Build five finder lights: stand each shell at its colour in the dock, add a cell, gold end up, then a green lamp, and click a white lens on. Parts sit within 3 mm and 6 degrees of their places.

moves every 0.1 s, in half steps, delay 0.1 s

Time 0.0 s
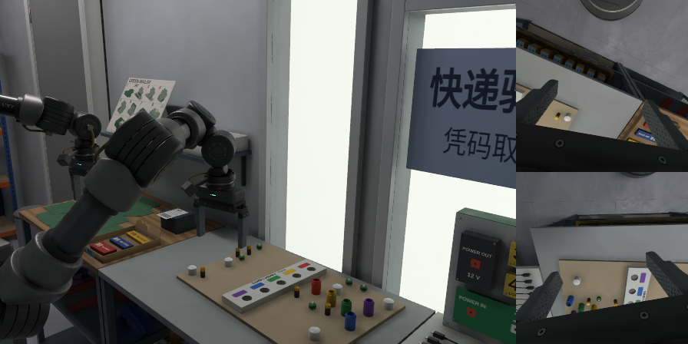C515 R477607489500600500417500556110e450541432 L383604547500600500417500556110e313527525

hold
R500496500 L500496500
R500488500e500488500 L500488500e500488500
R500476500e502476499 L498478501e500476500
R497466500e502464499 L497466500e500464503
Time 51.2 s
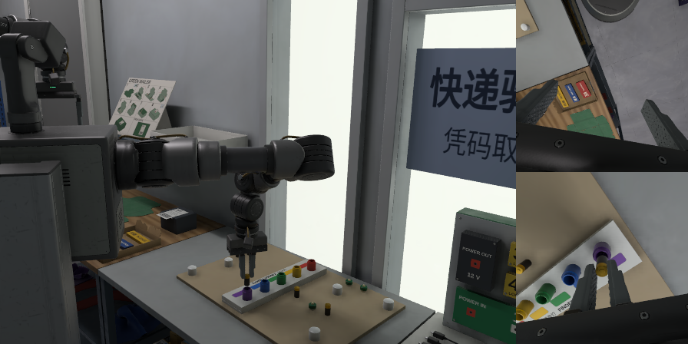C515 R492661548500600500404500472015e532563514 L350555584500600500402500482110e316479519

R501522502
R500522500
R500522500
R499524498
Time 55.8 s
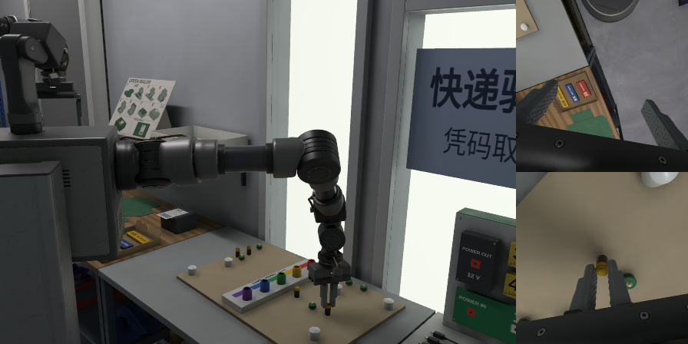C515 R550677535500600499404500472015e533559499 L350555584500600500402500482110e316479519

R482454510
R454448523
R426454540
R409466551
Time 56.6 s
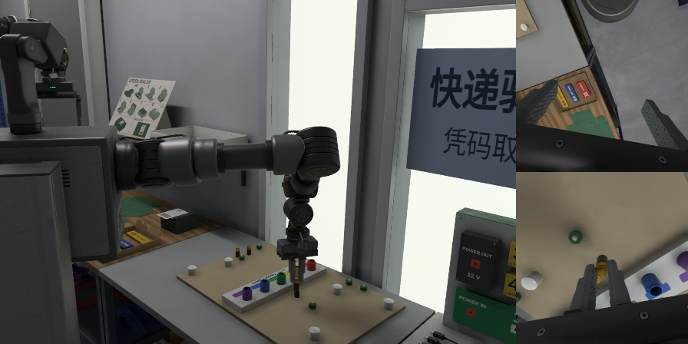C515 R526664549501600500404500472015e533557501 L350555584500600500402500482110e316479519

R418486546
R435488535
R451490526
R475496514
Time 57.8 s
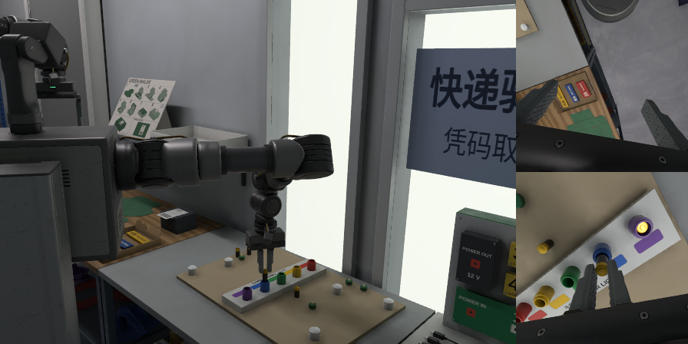C515 R505664560500600499404500472015e532563516 L350555584500600500402500482110e316479519

R500522500
R500522500
R499522498
R499514498
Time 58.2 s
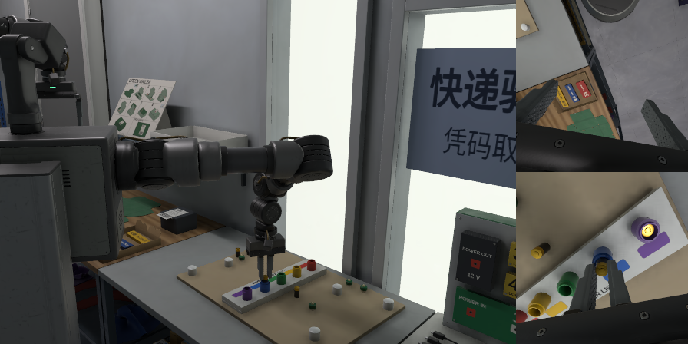C515 R505669560500600499404500472015e532565518 L350555584500600500402500482110e316479519

R500504500
hold
hold
hold
R500498500500500500510
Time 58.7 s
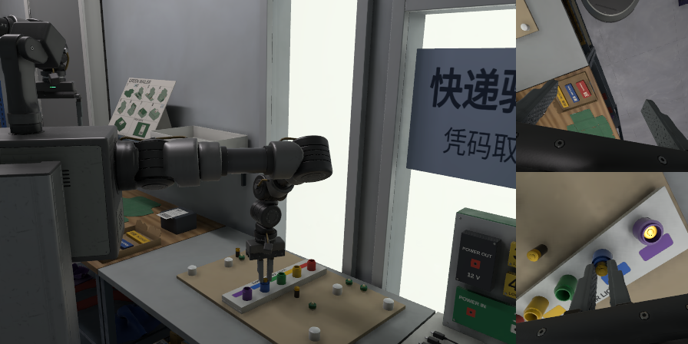C515 R505670560500600500404500472015e532565518 L350555584500600500402500482110e316479519

hold
hold
hold
hold
R513492500
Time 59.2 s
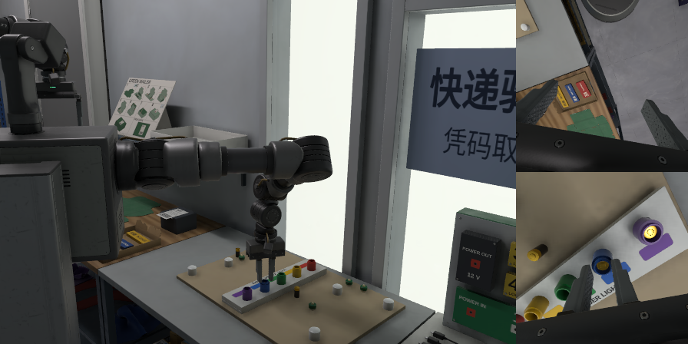C515 R505670560500600500404500472025e532565518 L350555584500600500402500482110e316479519

R528488499
R554496499
R574508497501500502505
R581514497
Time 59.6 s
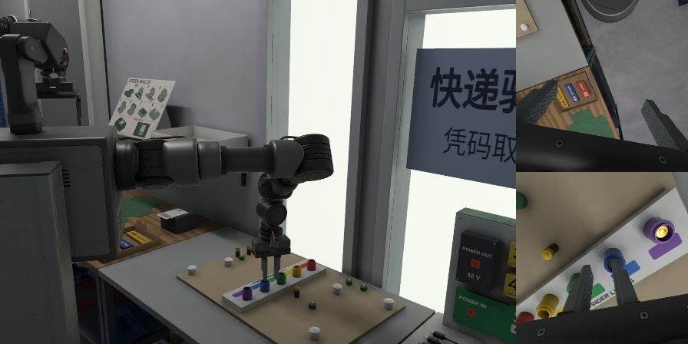C515 R512669560500600500404500472025e532563516 L350555584500600500402500482110e316479519

R575514499
R560512499
R541508499
R523504499
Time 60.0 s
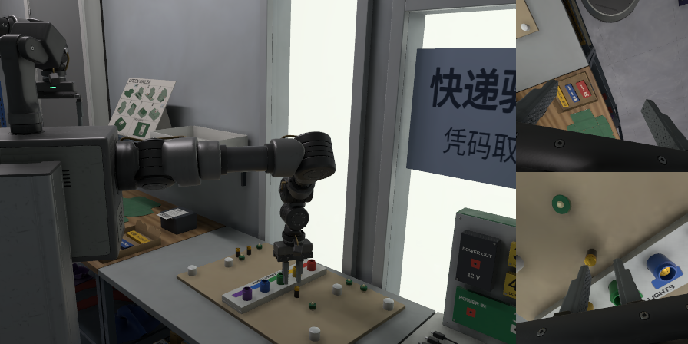C515 R527672560499600500404499472030e532562513 L350555584500600500402500482110e316479519

hold
hold
hold
hold
R499512498
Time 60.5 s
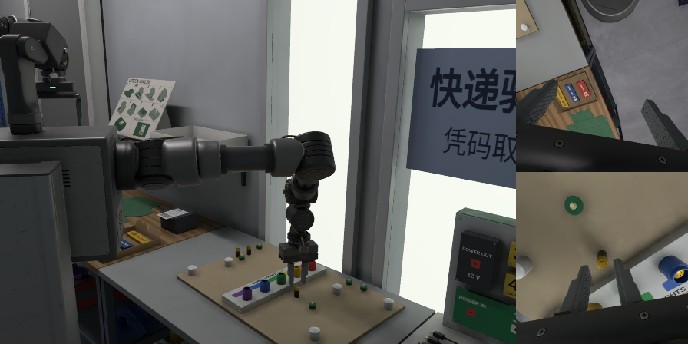C515 R530673559499600500404500472030e532562513 L350555584500600500402500482110e316479519

R499524498
R498524501
R498516501
R498508501
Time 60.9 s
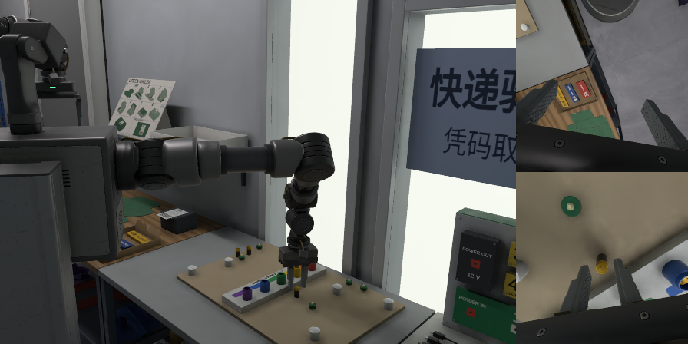C515 R530676559500600500404500472030e532563515 L350555584500600500402500482110e316479519

hold
hold
R502498499499500498480
hold
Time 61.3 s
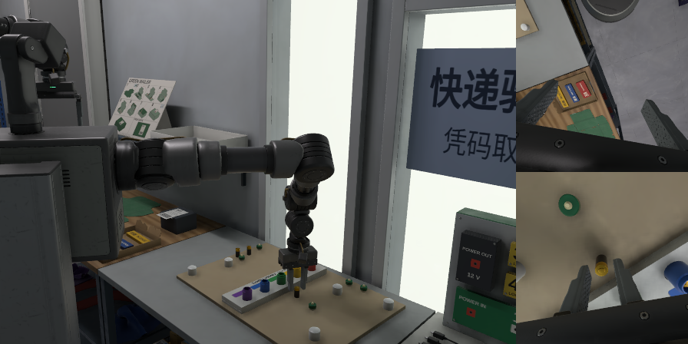C515 R530678560500600500404500472030e532564516 L350555584500600500402500482110e316479519

hold
R498500501
hold
hold
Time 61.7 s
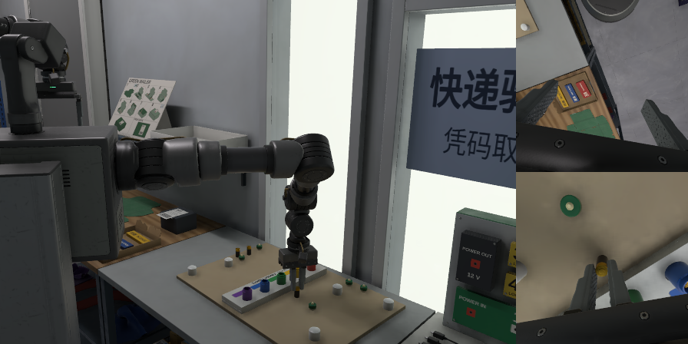C515 R530677559500600499404500472015e532564516 L350555584500600500402500482110e316479519

R499496498
R499478498
R497456503
R488440513
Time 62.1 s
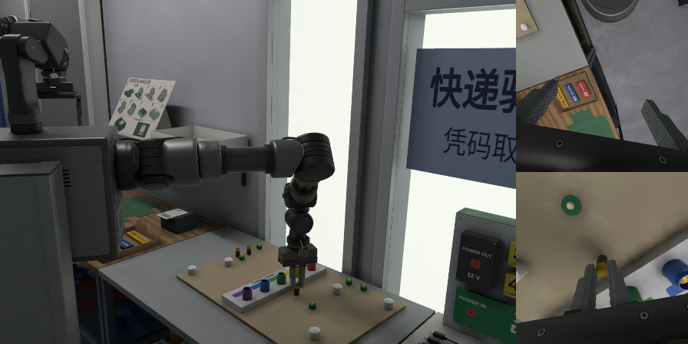C515 R530674559500600500404500472015e532563515 L350555584500600500402500482110e316479519

R475436526
R463448540500500500500
R455466549
R460480545
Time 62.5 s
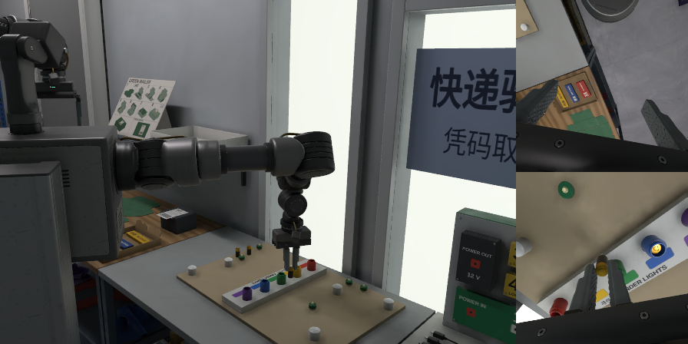C515 R524663566500600500404500472015e532561514 L350555584500600500402500482110e316479519

R470488536
R484494519
hold
hold
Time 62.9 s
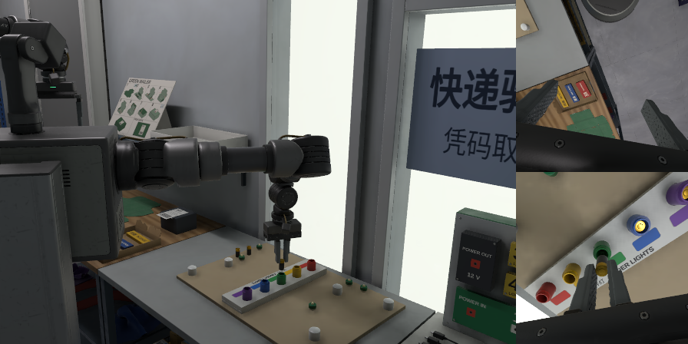C515 R519660572500600500404500472015e531564520 L350555584500600500402500482110e316479519

hold
R499510498
R500520497
R500524497
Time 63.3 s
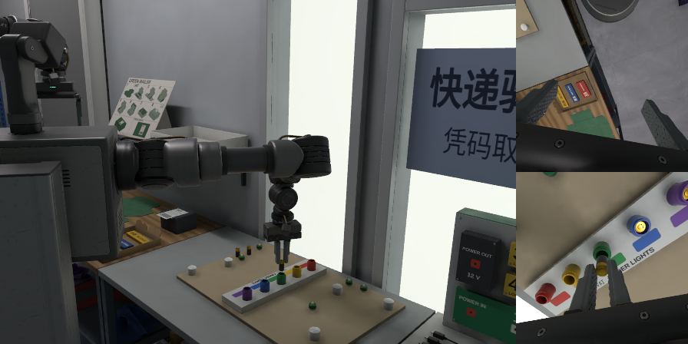C515 R519662572500600500404500472015e531564520 L350555584500600500402500482110e316479519

R500522500
R500522500
R499522498
R499524498
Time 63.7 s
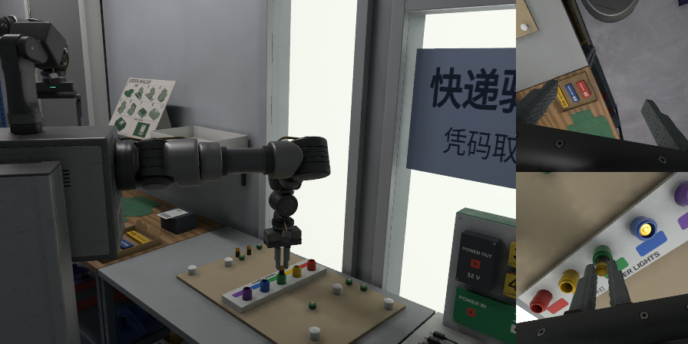C515 R519666572500600500404500472015e531565521 L350555584500600500402500482110e316479519

R500522500
R500512500
hold
hold
